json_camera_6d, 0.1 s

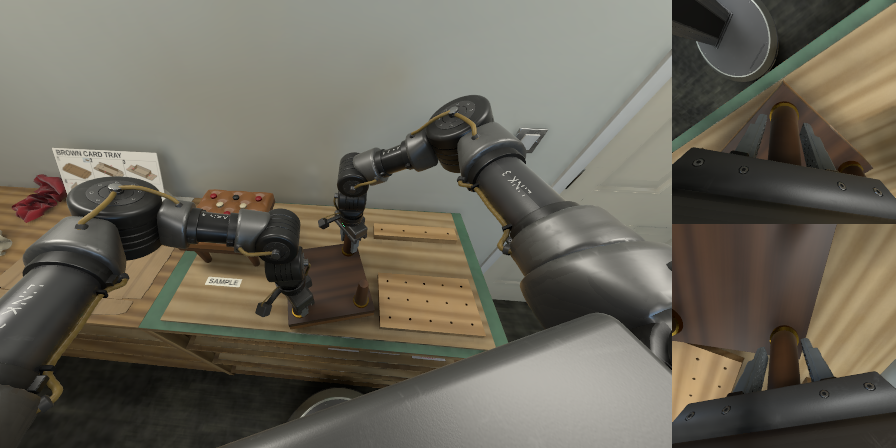R 43 64 777, 0 66 75, -54 -63 55, 47. L -103 220 641, 1 66 75, -63 -58 51, 47. Base. Head -16 49. Camera 742, 0 -66 -75
{"right": {"position": [0.043, 0.064, 0.777], "rotation": [-0.842, 0.407, -0.355, -0.540, -0.634, 0.553], "gripper": 0.047}, "left": {"position": [-0.103, 0.220, 0.641], "rotation": [-0.777, 0.476, -0.412, -0.630, -0.582, 0.515], "gripper": 0.047}, "base": [0.000, 0.000, 0.000], "head": [-0.277, 0.850]}

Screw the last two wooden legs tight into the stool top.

{"right": {"position": [0.043, 0.066, 0.778], "rotation": [-0.466, 0.666, -0.582, -0.885, -0.352, 0.306], "gripper": 0.028}, "left": {"position": [-0.103, 0.221, 0.642], "rotation": [-0.358, 0.700, -0.618, -0.934, -0.264, 0.242], "gripper": 0.028}, "base": [0.000, 0.000, 0.000], "head": [-0.276, 0.850]}
